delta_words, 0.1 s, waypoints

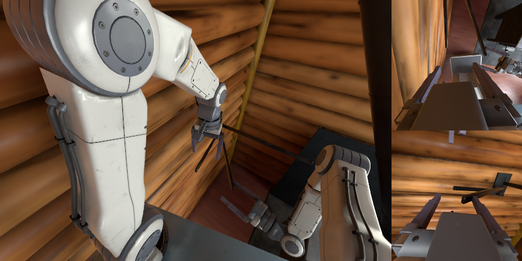R 149 599 288, -73 0 69, 69 -1 73, 80. L 44 438 362, 0 100 0, 94 0 -34, 80. Camera 1596, 1 67 74, 100 -1 0

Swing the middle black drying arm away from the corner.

R right 40 up 10 ccw 1 L right 0 tipaway 0
